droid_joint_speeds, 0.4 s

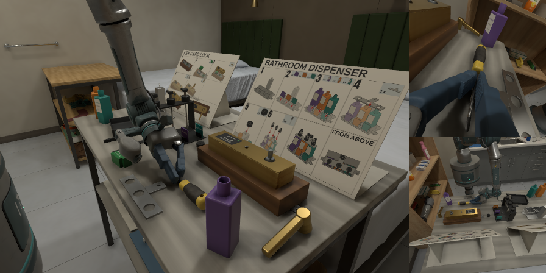R joints -24 73 94 -53 71 -14, 476 -7 22, -14 -88 -45, -99 14 4, 4. Torso joints 262. Camera 195 -447 357, 60 69 -40, 75 -66 -2

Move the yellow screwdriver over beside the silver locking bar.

[0.00, 0.01, -0.02, 0.01, 0.02, -0.01, 0.79, 0.000]
